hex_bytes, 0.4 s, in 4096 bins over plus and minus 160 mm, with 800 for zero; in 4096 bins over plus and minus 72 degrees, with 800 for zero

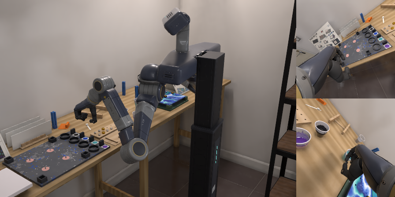R 0 828 2131, 0 100 0, -96 0 29, 2, tips 18 34 106, 18 57 109, 6 44 65, -10 42 58, -21 41 52. L -276 661 1389, 0 100 0, 88 0 -48, 15, tips 17 -26 107, 17 -68 108, 6 -44 74, -10 -40 66, -21 -39 60. Base. Camera 934, 0 36 93, 100 0 0

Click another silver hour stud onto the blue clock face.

2F056E7C780C803856FF88008008008017F37FF8008008008017FB80D8007FC80C8058007FE800800800D79800800800800800800800800800800800800800800800800800800
